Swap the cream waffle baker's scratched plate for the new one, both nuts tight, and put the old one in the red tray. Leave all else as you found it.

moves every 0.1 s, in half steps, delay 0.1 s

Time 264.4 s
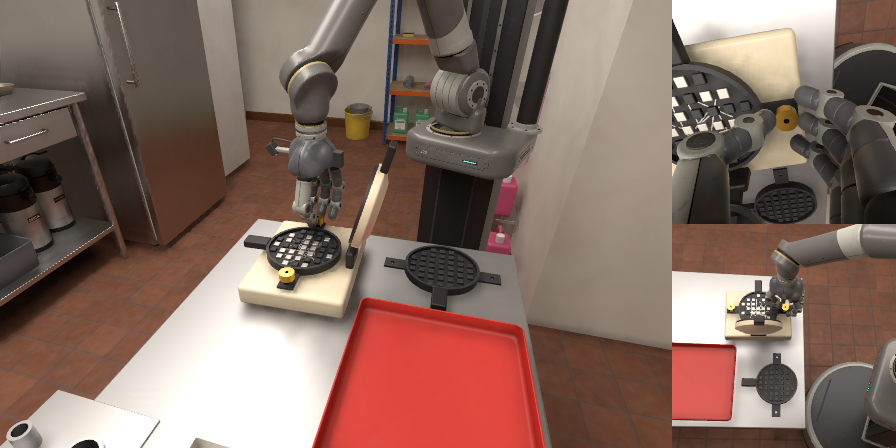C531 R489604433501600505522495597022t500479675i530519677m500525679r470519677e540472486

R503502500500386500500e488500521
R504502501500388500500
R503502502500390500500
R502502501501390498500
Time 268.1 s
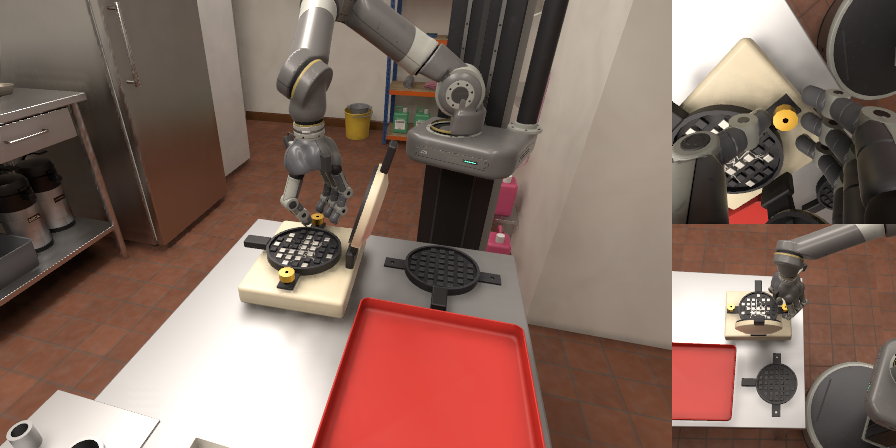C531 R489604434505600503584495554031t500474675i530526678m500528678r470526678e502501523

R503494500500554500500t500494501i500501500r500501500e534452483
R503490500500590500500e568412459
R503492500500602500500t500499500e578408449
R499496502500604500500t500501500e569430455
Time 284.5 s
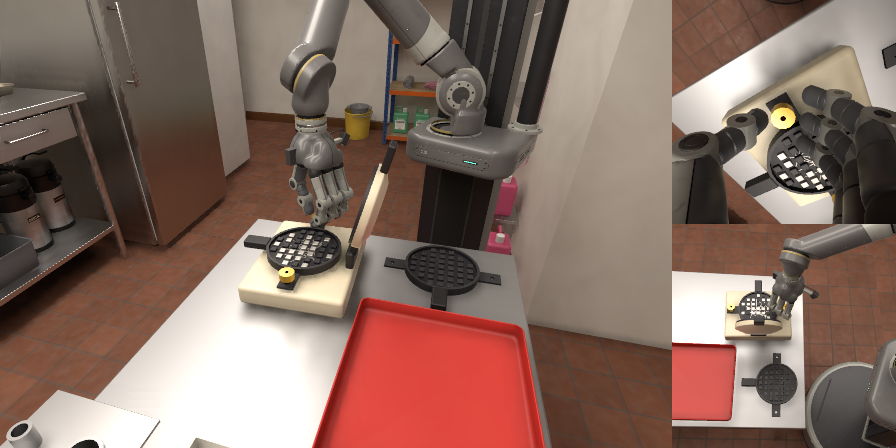C531 R490602434503600496554495416033t500471676i530527678m500527678r470526678e516484518

R500500500500596500500
R503500500500596500500e543464465
R502500501500596500500e557456450
R500498500499598502500
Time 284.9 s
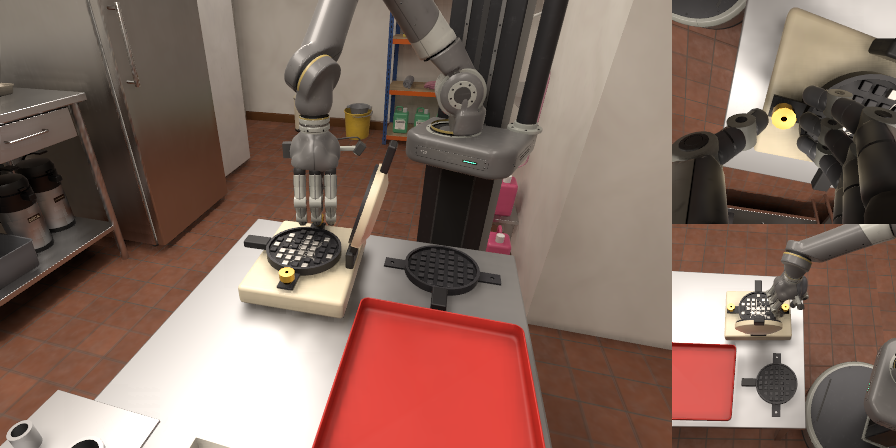C531 R490602434499600496473495404033t500471676i530527678m500527678r470527678e525476510

R498498499499600502500
R500500500500600500500
R501500498500600500500
R501498498500600500500
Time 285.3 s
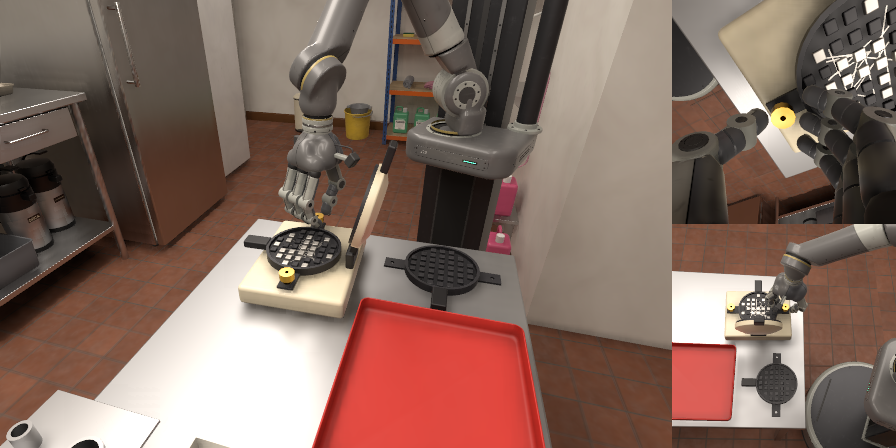C531 R490602434496600498413495451033t500471676i530527678m500527678r470527678e533472502

R500498500500600500500e519492476
R499500502500600500500
R500500500500600500500
R501500498502600501500
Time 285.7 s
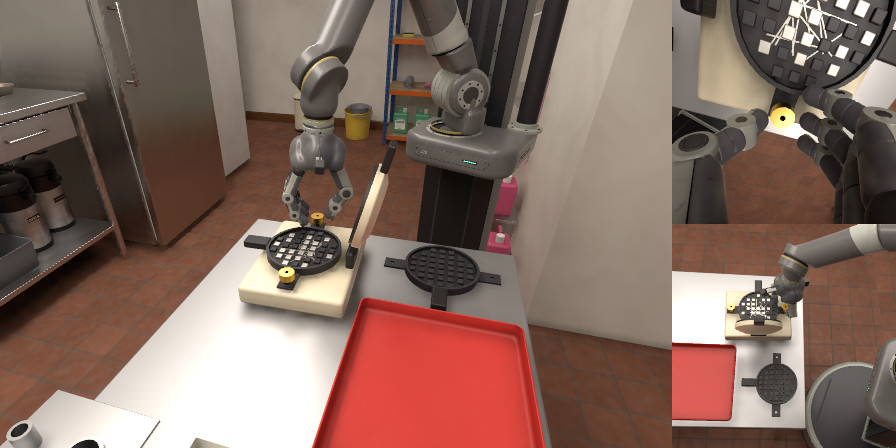C531 R489602434496600501402496517033t500471676i530527678m500527678r470527678e537471496

R500500500502604501500e510500477
R500502500499604502500
R500506497499602502500
R501510496500596500500t500503500i500497500m500497500r500498500
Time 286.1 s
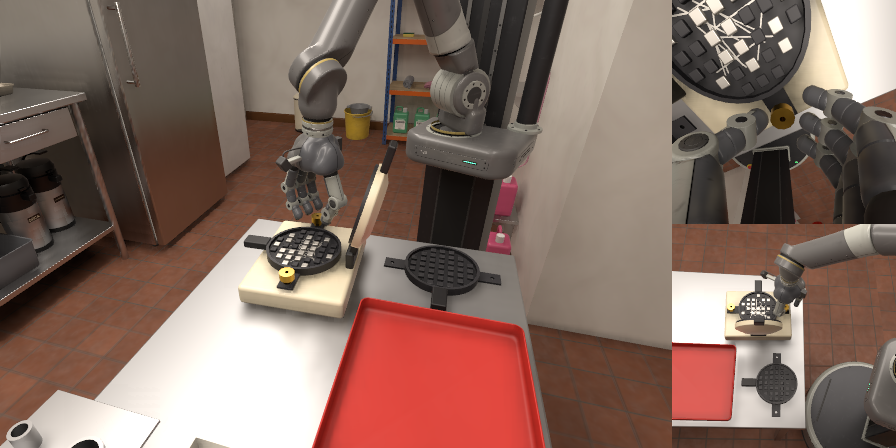C531 R490603434497600504444495583033t500471676i530527678m500527678r470527678e539471491

R500508497500562500500t500505500i500495500m500495500r500496500
Rm500495500
Rt500504500i500495500m500500499r500496500
Rm500501499r500496500
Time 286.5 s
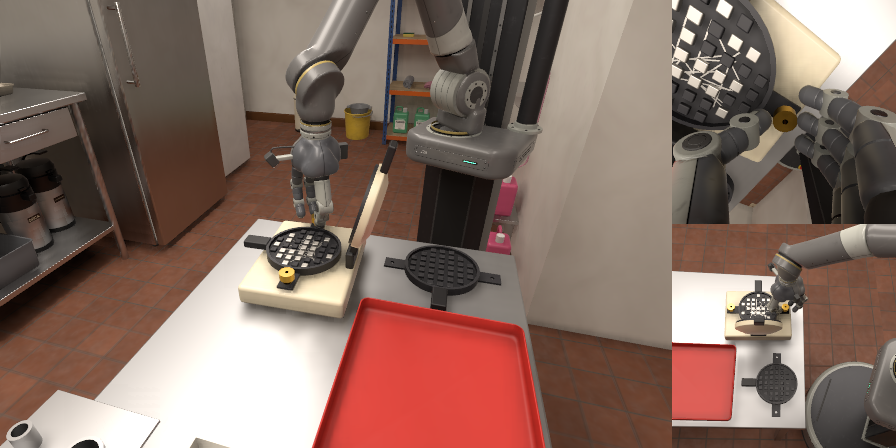C531 R489603434498600504469496595026t500475676i530522678m500525678r470523678e539471489

R502504501t500502499i500500499m500498499r500501500
Rt500504499i500500499m500495500r500501500
R500504503503500500500t500506498i500499499m500494499r500499499
hold
Rt500506498i500498500m500495499
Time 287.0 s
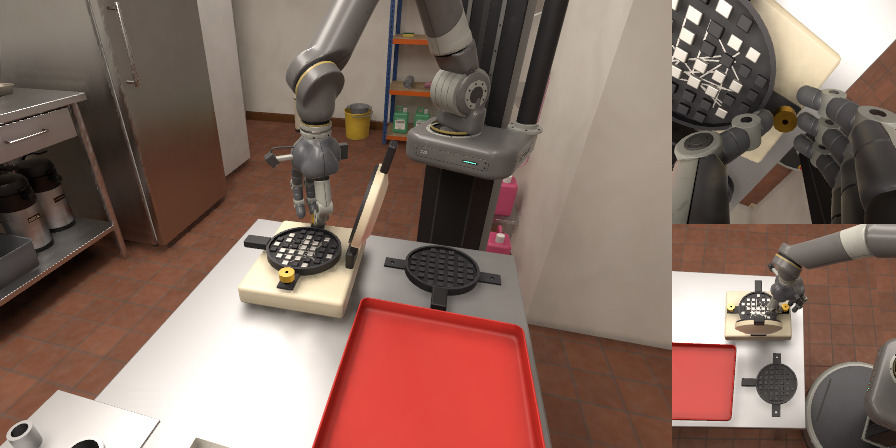C531 R489604434498600505470495595023t500477675i530521677m500524678r470522677e539471489

hold
Rr500499500
Ri500499500m500494498
R502502501500492500500
R502502501500456500500e492500514
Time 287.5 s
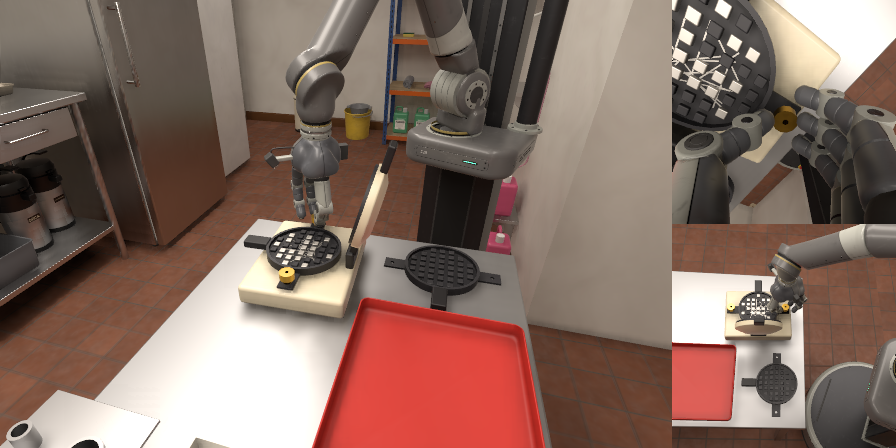C531 R489604433498600505468495595023t500478675i530519677m500524678r470520677e539471489

R504502501500416500500
R503502502501396498500m500494499
R503502502501394498500
R502502504500396500500e488500529
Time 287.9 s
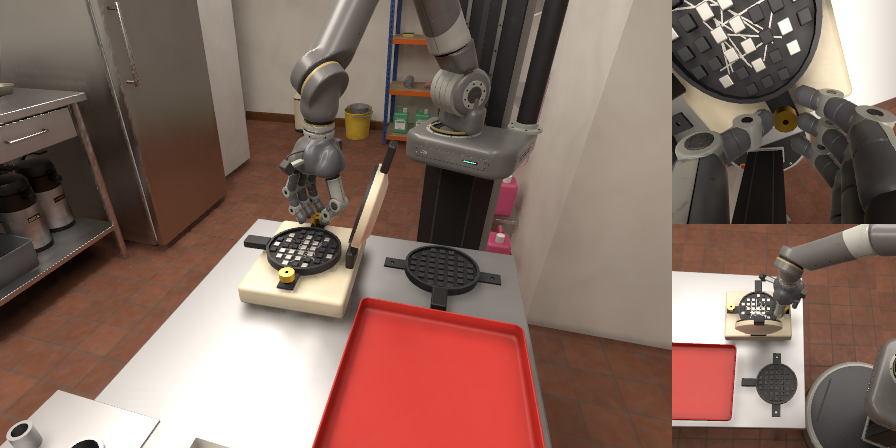C531 R490604434495600502409495540023t500478675i530519677m500524678r470520677e537471493

R501502506500396500500
R499502504500398500500
R499502504500400500500
R499502504500400497500e477508533
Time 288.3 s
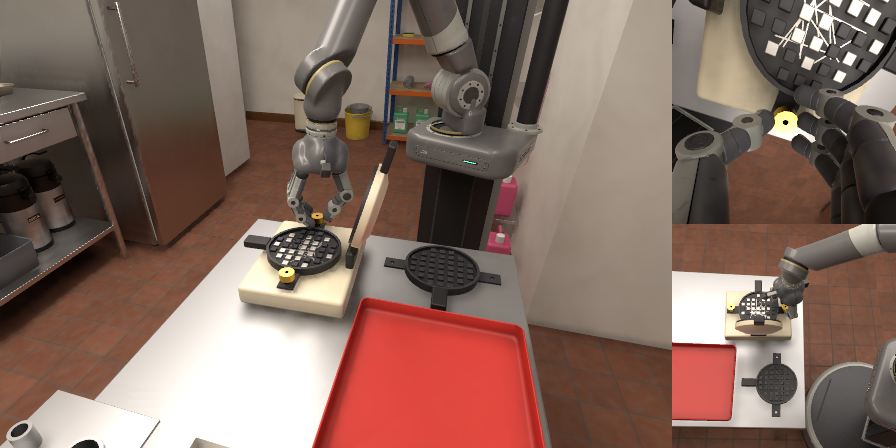C531 R490604434494600499404494472023t500478675i530519677m500524678r470520677e535471499

R498502503501400498500
R498502503500402500500
R498502503500404500500e470516535
R496502502500404500500
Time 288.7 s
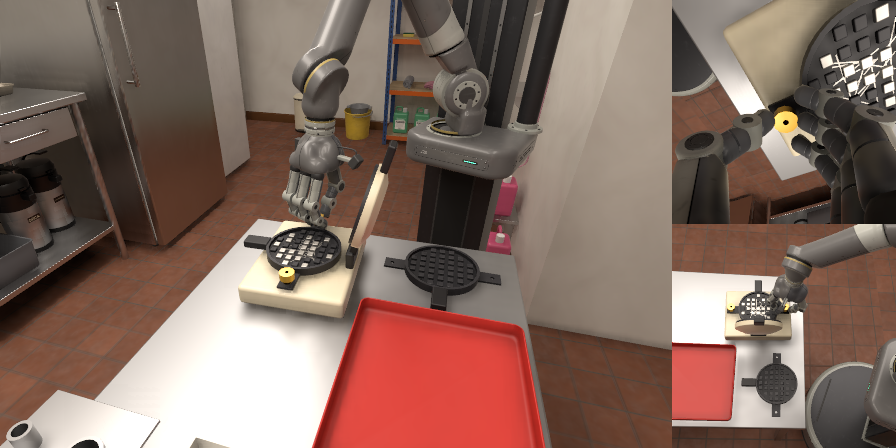C531 R490604435497600496450495414023t500478675i530519677m500524678r470520677e529474506

R494502501501402498500m500492498e462526536
R494502501501402498500
R494502501500404500500e460530532
R496500499500404500500
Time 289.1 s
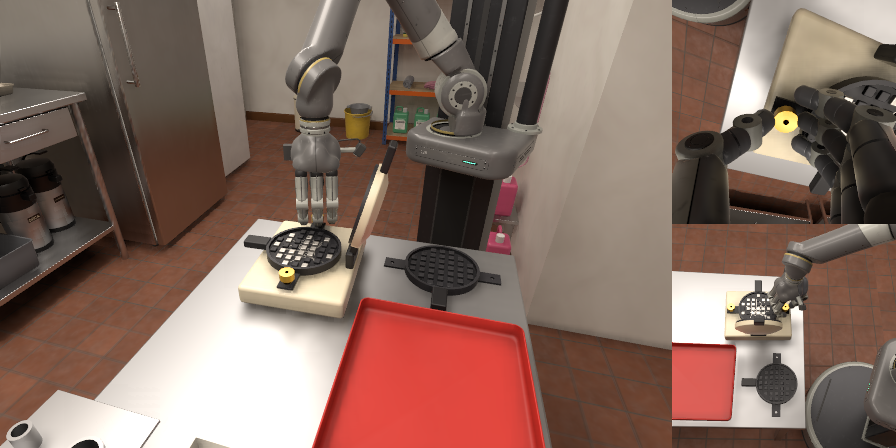C531 R490604435501600495523495403023t500478675i530519677m500524678r470520677e521479514

R496502499500404500500
R497502498500404500500
R497500498500404500500
R498502496500402500500e469530511
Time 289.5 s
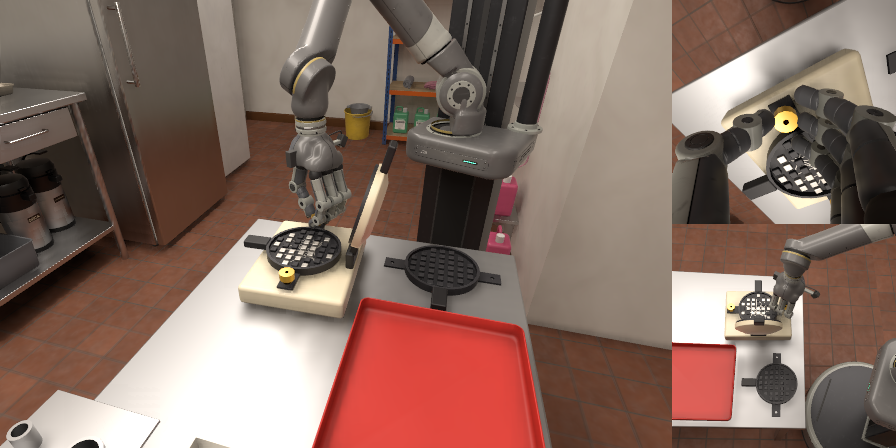C531 R489604435504600497583495445023t500478675i530519677m500524678r470520677e515485517

R498502496500402500500
R498502496500404500500
R499502494502404501500
R501502496502402501500e472532506
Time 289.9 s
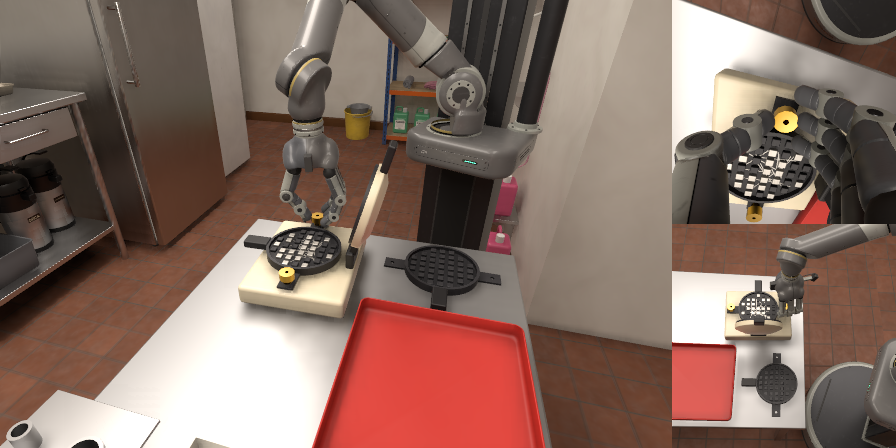C531 R489604434505600501598495517023t500478675i530519677m500524678r470520677e510490518

R502502497500398500500e449566529
R503502500500406500500t500503499m500495498e443584537
R503502500500444500500t500501500m500498500e464556520
Rt500499500i500501500m500501500r500501500
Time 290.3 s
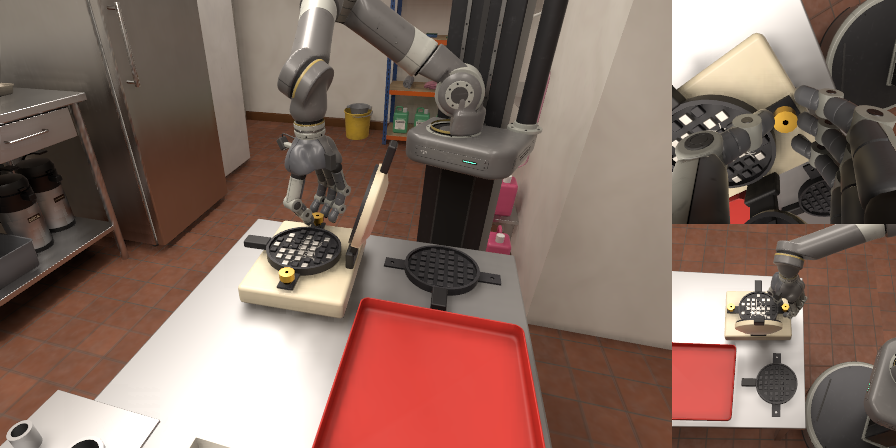C531 R489604434503600503569495572023t500477675i530519677m500524678r470520677e501503524

Rt500498500i500503500m500503500r500503500
Rt500497500i500504500m500504500r500504500
Rt500497500i500504500
Rt500497500
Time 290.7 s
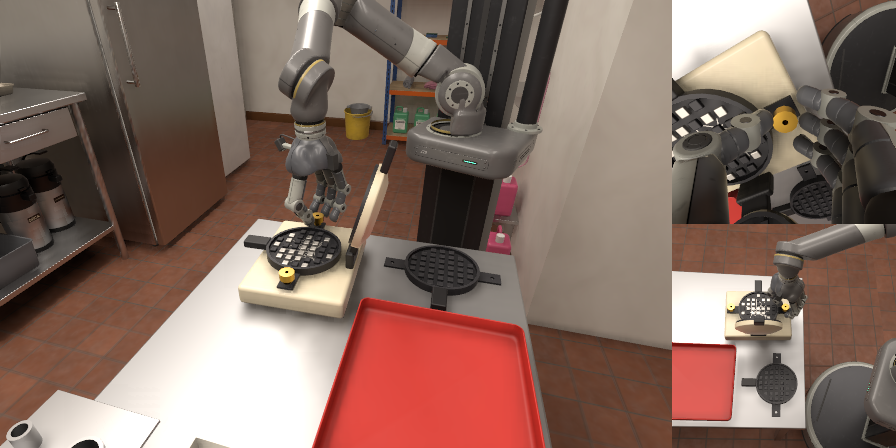C531 R489604434503600503569495573029t500476674i530523677m500528679r470524677e500503524

Rt500496500
R501500498500508500500
R500494500500546500500t500496501e512482497
R502490501500584500500t500496501e533452488
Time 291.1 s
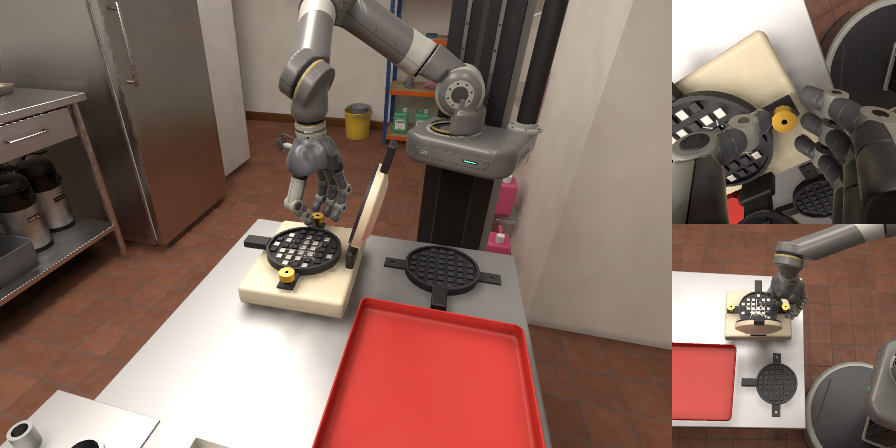C531 R489603434504600503579495561031t500473674i530523677m500528679r470524677e501502524

R502492501500600500500t500498501i500502500r500501500e555422469
R502496501500602500500i500503501m500499500r500502501e570412453
R499498502500602500500t500499501i500503501r500502501e562430460
R497498500500602500500r500502501
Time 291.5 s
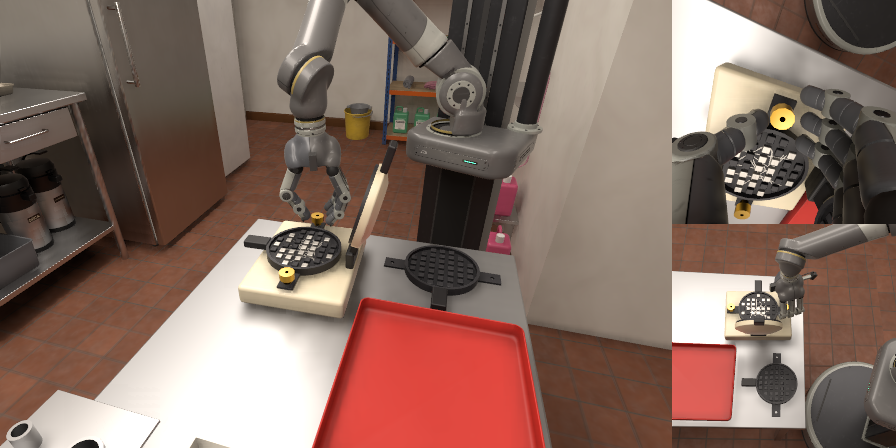C531 R490602434505600500599495487033t500471675i530526678m500528679r470526677e515485516

R497498500500600500500
R500498500499598502500i500501500
R502498501499600502500
R502500501498600499500
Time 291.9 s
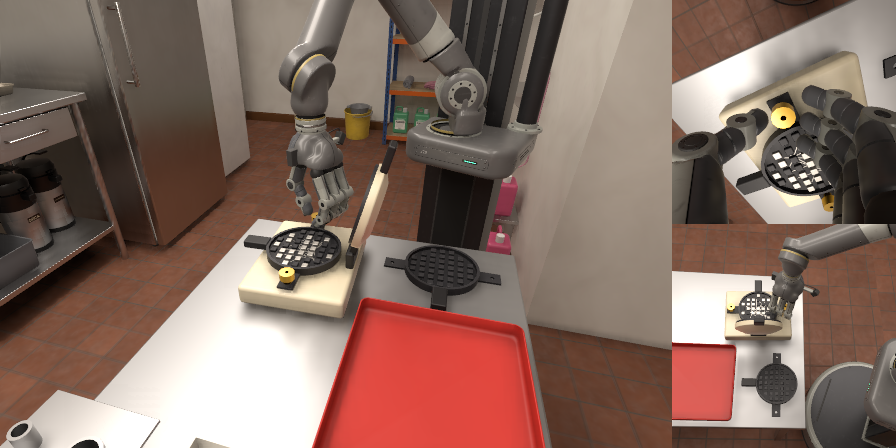C531 R490602434502600496553495415033t500471676i530527678m500528678r470527678e522479512

R500500500498598499500e528482484
R500500500500598500500
R502500501500600500500
R502500501500600500500
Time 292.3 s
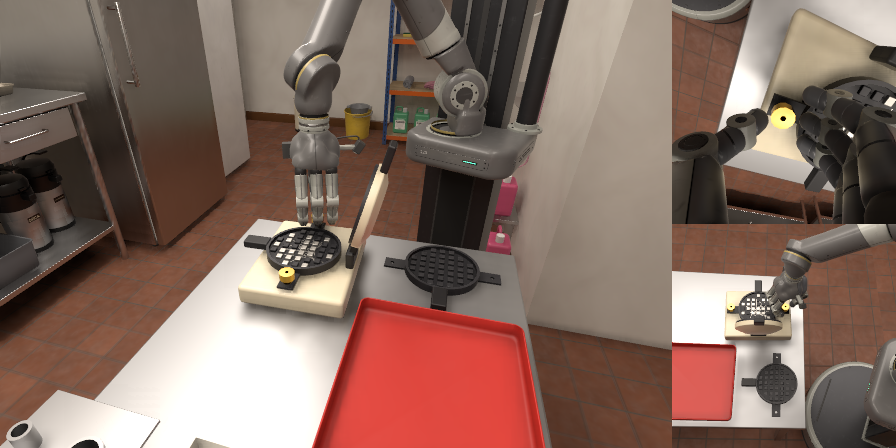C531 R490602434500600495489495401033t500471676i530527678m500528678r470527678e529474507

R500500500500600500500e525484474
R500498500500598500500
R500500500500598500500
R501500498500600500500
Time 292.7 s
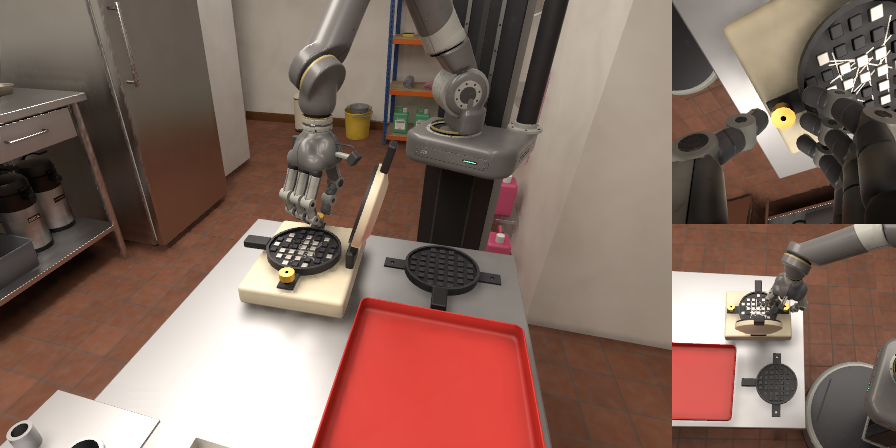C531 R489602434496600497422495437033t500471676i530527678m500528678r470527678e534471501

R501498498500600500500
R500498500500600500500e514496478
R500500500502598501500
R500500500502598501500
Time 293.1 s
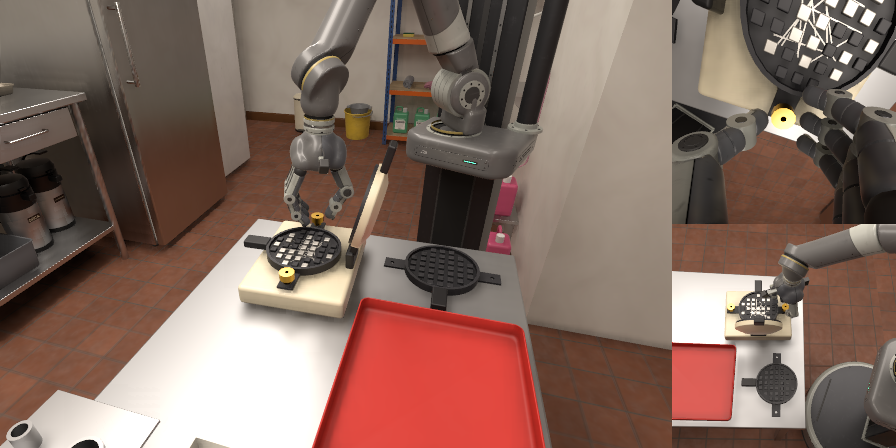C531 R489602434495600501401495510033t500471676i530527678m500528678r470527678e538470495

R501500498500600500500
R500500500500602500500
R499500502500604500500e506502482
R498500499500604500500
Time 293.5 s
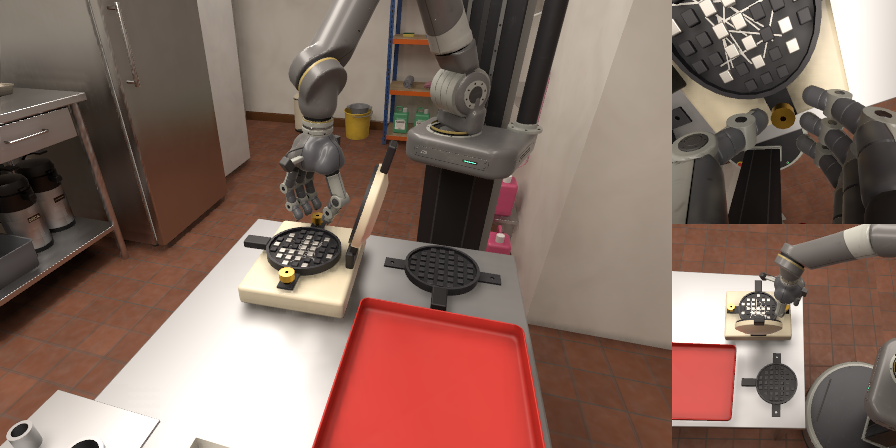C531 R490602434497600504437495578033t500471676i530527678m500528678r470527678e541470490

R498502499502604501500
R500508497502604501500
R500510497500594500500t500505500i500495500m500494499r500495500e498506486
R498506499500554500500
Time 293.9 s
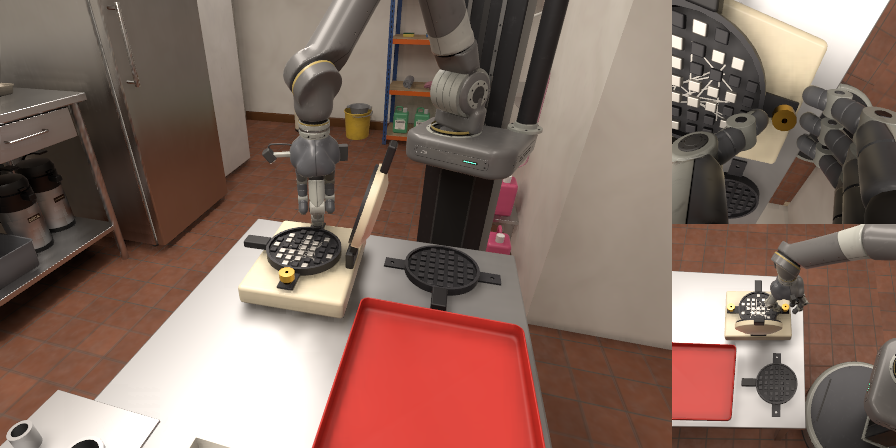C531 R490603434501600505510495599031t500472676i530526678m500527678r470526678e541471486

R499504502500516500500m500494500
Rt500499500i500501500m500499500r500501500
Rt500502499i500500499m500498499r500500499
Rt500505498i500498499m500496498r500498499
Rt500506498
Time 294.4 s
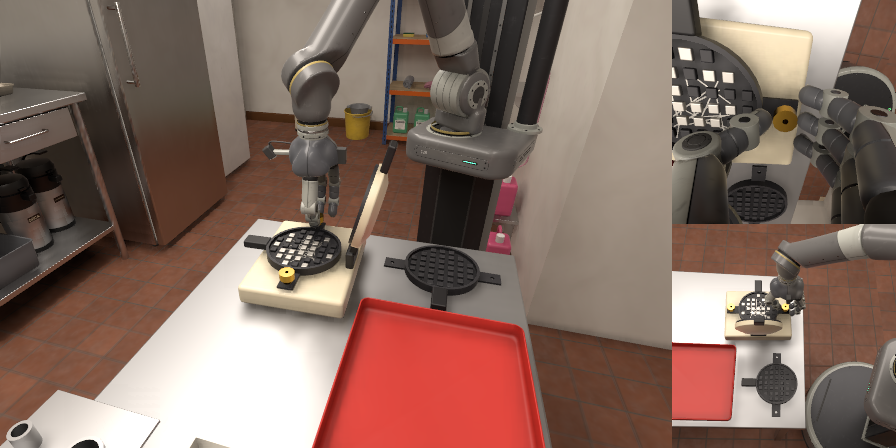C531 R489604434501600504518495598025t500476675i530523677m500525678r470522677e541471485

Rt500506499m500496499
Ri500498500m500495499r500498500
hold
Ri500498500m500494499r500498500
Rt500505499m500493499
hold
R502502501500490500500i500499500m500493498r500499500
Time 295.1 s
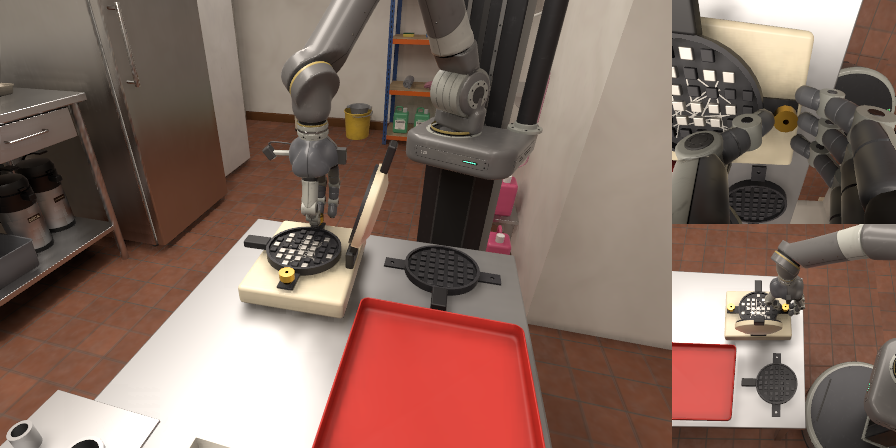C531 R489604434501600505517495598023t500478675i530519677m500524678r470519677e541471485

R502502501500448500500i500499500
R503504500502406501500t500505498m500492498r500499500
R503504500502390501500
R503502502500388500500e489498524
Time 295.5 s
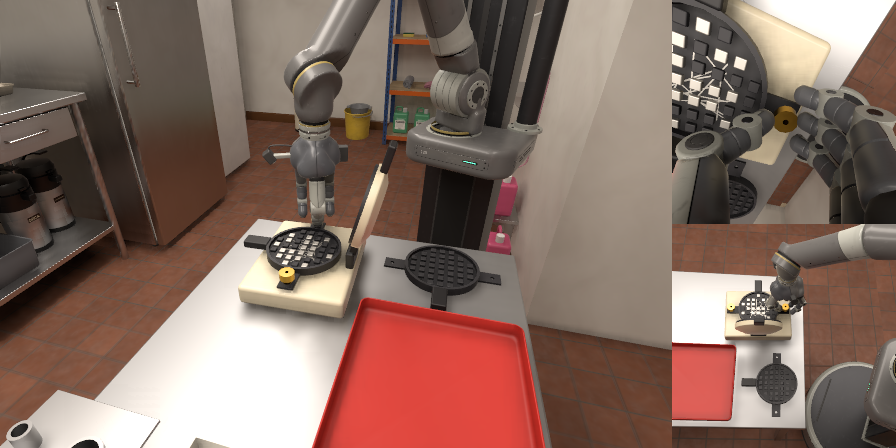C531 R490604433498600505470495595023t500478675i530518677m500524678r470518677e541471487

R503502502500390500500
R502502504500392500500
R500502503501396498500
R500502503501398498500
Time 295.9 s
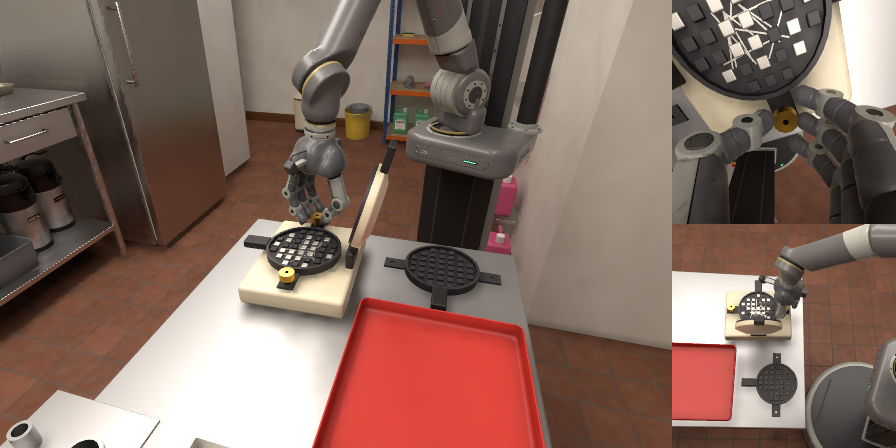C531 R490604434495600502409495542023t500478675i530518677m500524678r470518677e539470492

R499502504500398500500e484502530
R499502504500398500500
R499502504500398500500
R498502503498398499500
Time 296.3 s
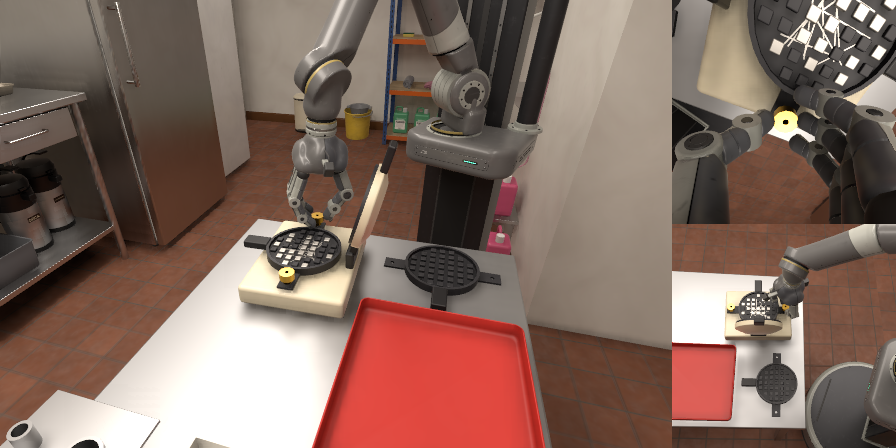C531 R490604434495600498406495466023t500478675i530518677m500524678r470518677e536471499

R498502503501398498500e471512533
R498502503500398500500
R496502502500398500500
R496502502500398500500
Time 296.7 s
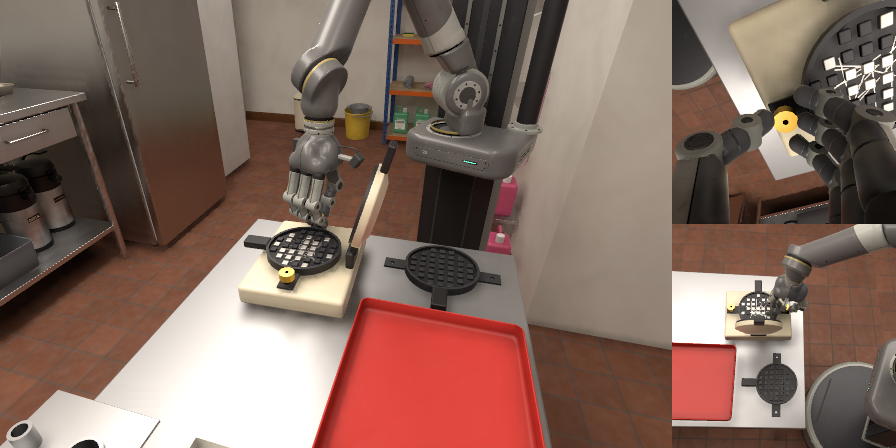C531 R490604435497600495457494410023t500478675i530518677m500524678r470518677e530473505

R496502502501398498500e462524532
R494502501501398498500e457530535
R496502499500398500500e456532534
R496502499500398500500
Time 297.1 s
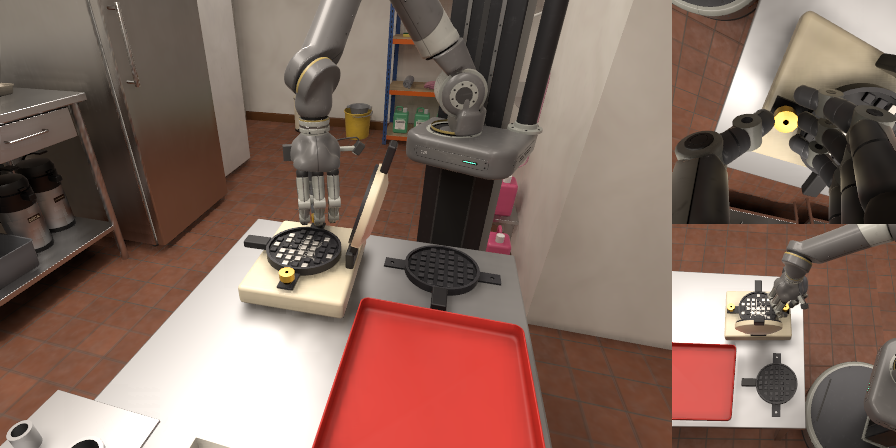C531 R489604435502600495532495406023t500478675i530518677m500524678r470518677e522479513

R496502499500398500500
R497502498500398500500
R498502499500398500500e469528514
R500502497500398500500
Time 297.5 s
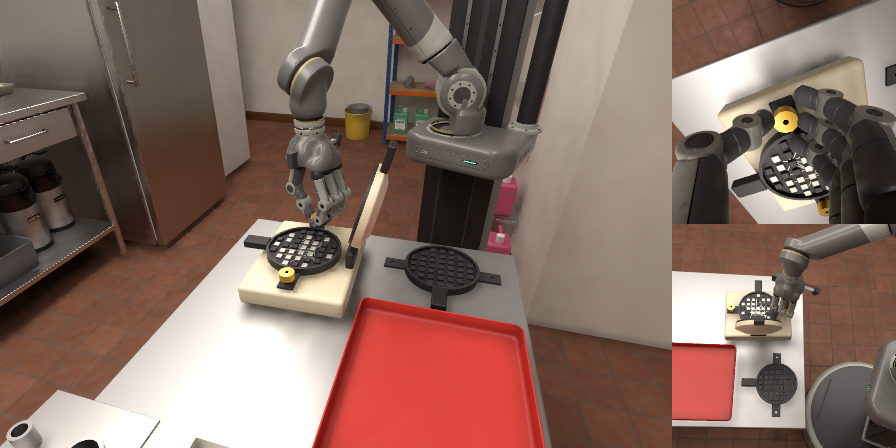C531 R489604434505600498589495456023t500478675i530518677m500524678r470518677e515485516

R500502497500400500500
R500502497500412500500t500503499m500495499
R501502498500450500500t500501500m500499500
Rt500499500i500501500m500501500r500501500
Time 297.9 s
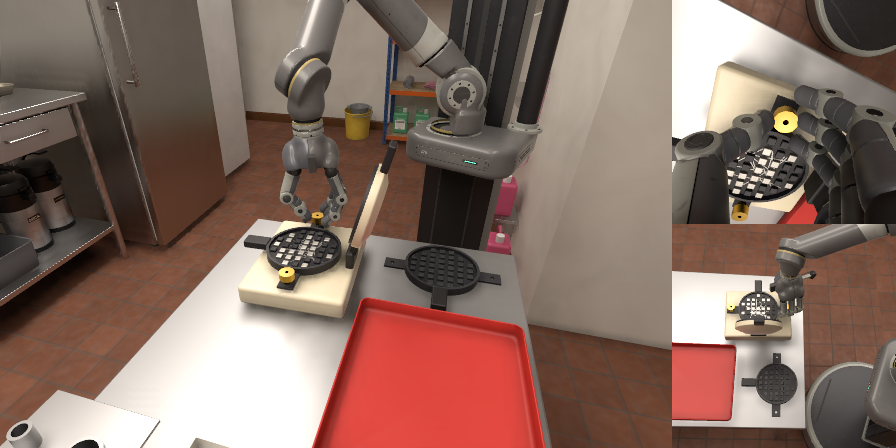C531 R489604434506600501597494523024t500477675i530518677m500525679r470518677e511488517

Rt500497500i500503500m500502500r500503500
Rt500496500i500504500m500504500r500504500
Ri500504500r500504500
Ri500504500m500502500r500505500
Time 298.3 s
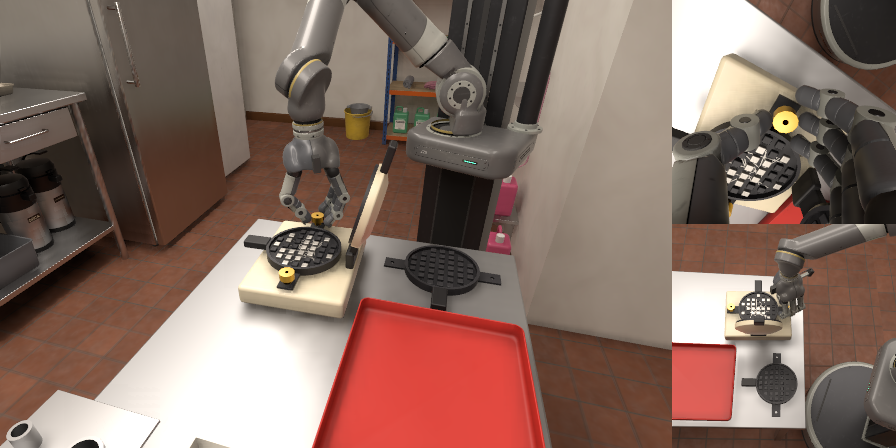C531 R489604434506600501597494524029t500474675i530521677m500527679r470521677e511489517

Rt500498501i500504501r500505501
Rt500498501i500504501m500499500r500504501
R500502500t500498501r500503501
R500504500t500504500i500496500m500493499r500496500
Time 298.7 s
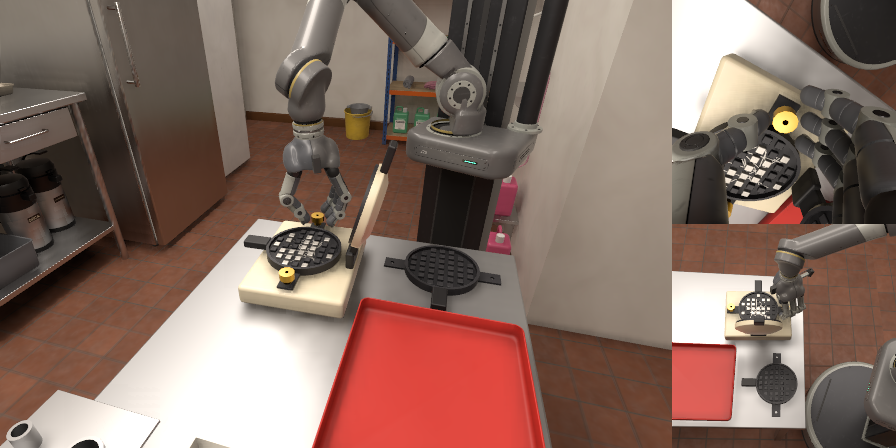C531 R489604434505600501597494524033t500472676i530526678m500528679r470526678e511489517

Ri500496500r500496500e496506505
R500502500499498502500t500505500i500496500m500494499r500496500
Rt500501500i500501500m500499500r500501500
Rt500502499i500500499m500498499r500500499
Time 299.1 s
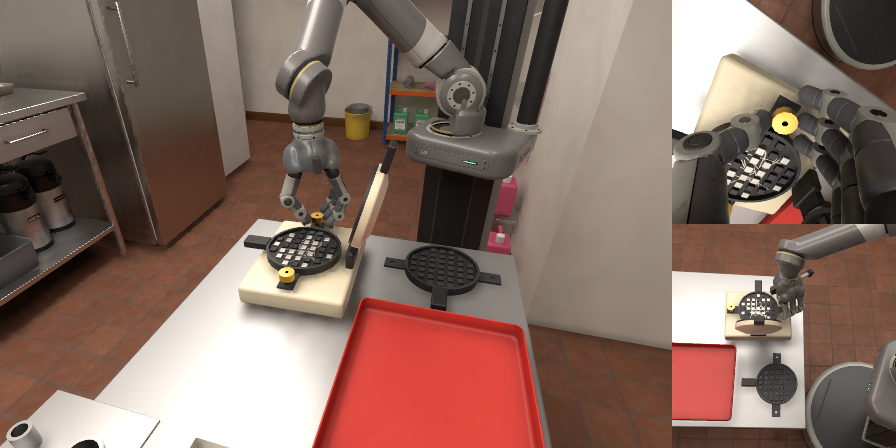C531 R489605434505600501597495525025t500476676i530522678m500524678r470522678e511489517

R500500500t500505498i500499499m500496499r500499499
R500498500t500506498
R500494500t500506498i500497500m500495499r500497500
R500490500m500494498
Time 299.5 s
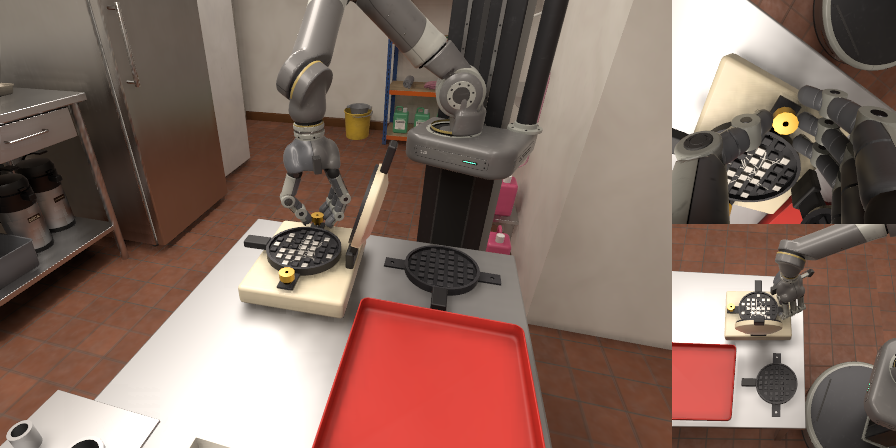C531 R489604434505600501597495525024t500477675i530522677m500524678r470522677e511489517

R500486500m500493498
R500484500
R500488500i500499500r500499500
R500496500t500505499
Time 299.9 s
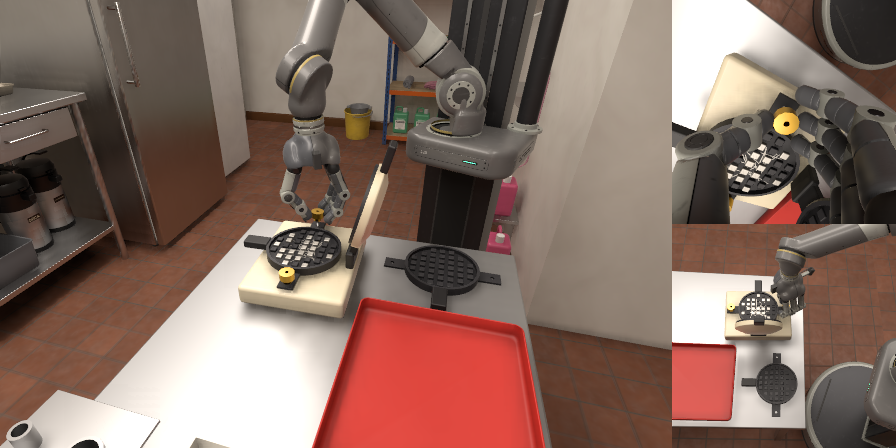C531 R489601434505600501597495525023t500478675i530520677m500524678r470520677e512488518

hold
Rm500492498
R499496502501508498500
R493486505501530498500
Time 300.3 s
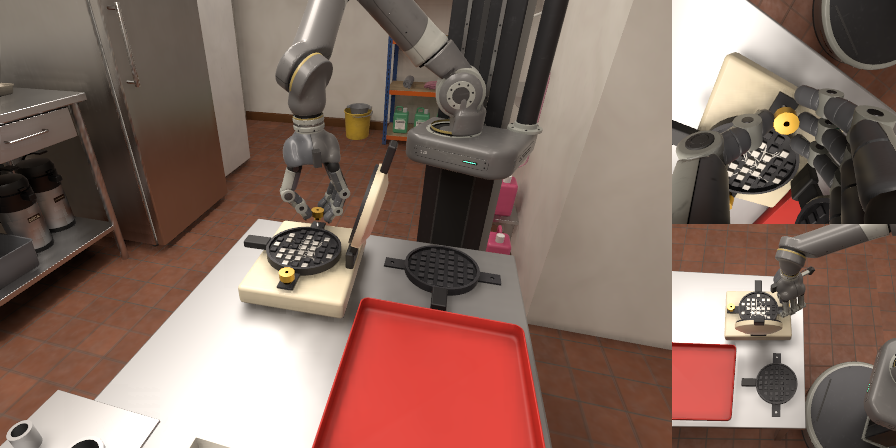C531 R489601434505600501597495524023t500478675i530519677m500524678r470519677e512488518

R486480512500556500500
R474488520500580500500e518482509
R463500527500596500500e514486508
R458508531500602500500e513488506
